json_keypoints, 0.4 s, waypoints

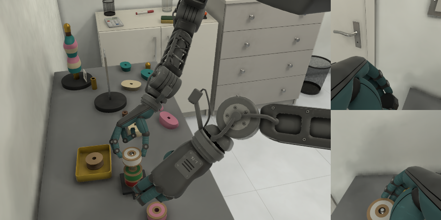R 415 42 121, 15 63 -76, 97 -24 0, 47, tips 15 15 124, 24 77 125, 6 77 125, -10 43 55. L 427 262 237, 38 -46 -81, -78 -63 -1, 25, tips 16 -26 124, 23 -65 125, 6 -66 125, -11 -43 56. Base. Camera 517 650 702, -26 -77 -58, -95 31 0
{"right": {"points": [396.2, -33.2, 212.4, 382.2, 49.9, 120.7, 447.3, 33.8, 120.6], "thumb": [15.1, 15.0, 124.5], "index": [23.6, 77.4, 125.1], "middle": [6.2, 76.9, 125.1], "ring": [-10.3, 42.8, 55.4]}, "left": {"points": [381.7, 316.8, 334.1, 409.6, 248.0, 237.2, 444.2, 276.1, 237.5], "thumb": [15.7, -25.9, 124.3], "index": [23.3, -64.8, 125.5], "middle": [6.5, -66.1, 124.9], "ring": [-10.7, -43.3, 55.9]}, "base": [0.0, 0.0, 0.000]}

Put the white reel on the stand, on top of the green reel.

{"right": {"points": [396.4, -33.5, 201.4, 389.2, 47.9, 109.8, 440.1, 35.6, 109.8], "thumb": [16.1, 33.2, 121.4], "index": [22.7, 68.8, 124.1], "middle": [5.9, 67.6, 122.6], "ring": [-10.3, 42.0, 55.9]}, "left": {"points": [381.7, 316.0, 333.9, 415.2, 251.7, 237.1, 438.6, 270.7, 237.3], "thumb": [16.7, -53.9, 114.3], "index": [21.0, -50.1, 120.4], "middle": [6.0, -53.1, 119.9], "ring": [-10.8, -43.3, 55.9]}, "base": [-0.5, 0.0, 0.000]}
